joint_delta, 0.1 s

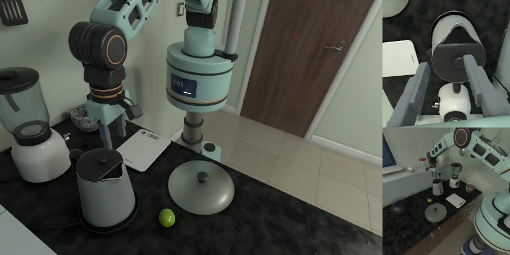R joints -16 56 -9 65 9 60 88, 715 143 297, 0 0 -100, 99 15 0, 44. Torso joints 376. Camera 991 485 662, -72 -36 -60, -50 86 8

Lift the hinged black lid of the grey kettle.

R520552485425514522542500
